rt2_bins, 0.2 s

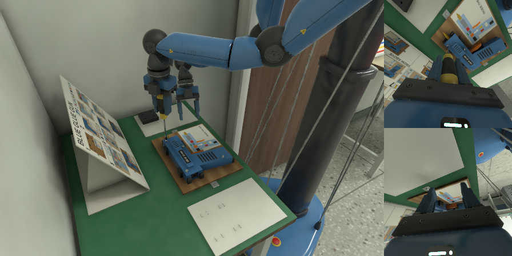R 366 -247 827, 9 49 -87, -98 18 0, 60. L 502 -136 968, 0 0 -100, -66 75 0, 30. Base. Camera 660 542 1432, -28 -73 -62, -93 37 -1

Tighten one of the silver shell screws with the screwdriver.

0 128 128 128 128 128 128 92 128 128 128 128 127 216 255 128 128 128
